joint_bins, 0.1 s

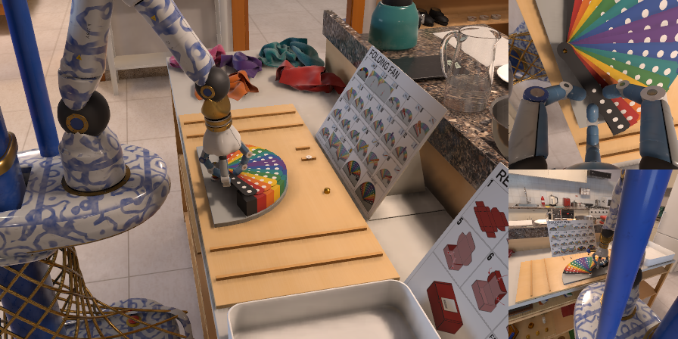R joints 13 9 -3 139 12 28 13, 366 -61 865, 10 7 -99, 77 -64 3, 25, tips 0 -20 132, 21 12 134, -15 7 132. Torso joints 482. Base. Camera 216 -1170 1573, 16 84 -52, 98 -20 -2

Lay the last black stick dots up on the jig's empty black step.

128 128 128 128 128 128 128 18 128 128 128 128 128 128 128 128 128 128 128 128 128
